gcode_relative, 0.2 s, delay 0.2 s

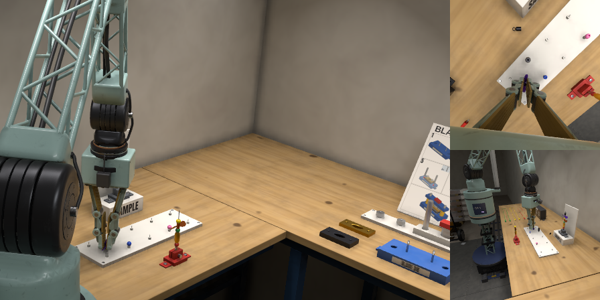R 584 426 41, 1 0 -100, 59 -81 1, 7. Base. Camera -582 -852 940, 74 58 -34, 64 -76 9

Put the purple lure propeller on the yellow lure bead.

G91 G1 X22.0 Y-29.0 Z38.5 A-0.2 B0.1 C-7.3 S0.0
